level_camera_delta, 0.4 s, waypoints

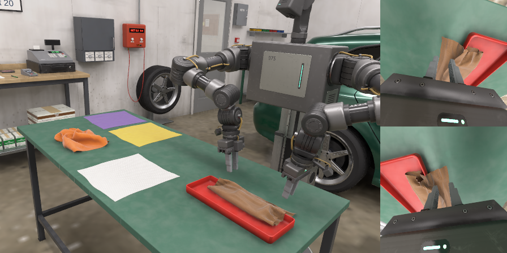R 192 511 1062, 12 98 -13, 73 0 69, 26. L 361 512 888, -12 98 13, -72 0 -69, 26. Base. Camera 1389, 2 31 95, 100 -5 0

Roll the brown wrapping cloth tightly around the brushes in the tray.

R503516499503500503500 L503516498497500497497 B500500500
